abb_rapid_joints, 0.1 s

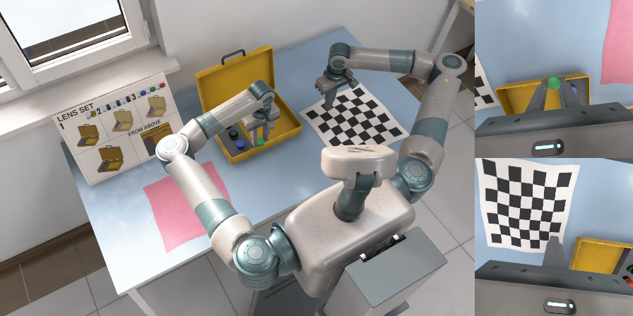R joints 94 60 -95 111 -89 88 -130, 556 -359 128, 0 0 -100, 0 100 0, 0. L joints 83 9 -84 96 84 -96 85, 556 -56 109, -1 0 -100, 1 100 0, 35. Torso joints 650. Base. Camera -233 425 1432, 49 -24 -84, -48 -88 -3
T_ROB_R: MoveAbsJ [94.4,60.1,-95.2,110.6,-88.6,87.9,-129.6], vmax, fine, tool0;
T_ROB_R: g_MoveTo 0.0;
T_ROB_L: MoveAbsJ [83.4,9.3,-83.9,95.7,84.2,-95.7,85.3], vmax, fine, tool0;
T_ROB_L: g_MoveTo 34.8;
Set_torso [650.3];
Set_base [0.0,0.0,0.0];

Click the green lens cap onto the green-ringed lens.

T_ROB_R: g_MoveTo 0.4;
T_ROB_L: MoveAbsJ [84.1,11.0,-83.7,87.0,83.6,-94.9,74.9], vmax, fine, tool0;
T_ROB_L: g_MoveTo 22.0;
